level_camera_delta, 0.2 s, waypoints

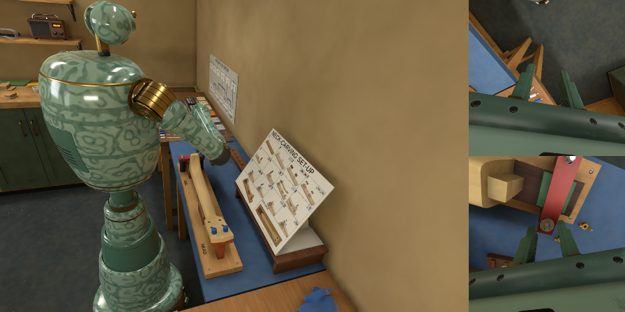R -118 659 1126, 0 100 0, -75 0 67, 32. L -512 579 1313, 0 100 0, -92 0 40, 37. Base. Camera 1656, 4 51 86, 100 -8 0

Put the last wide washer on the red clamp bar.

R507488501500502500500 L500500500 B500500500
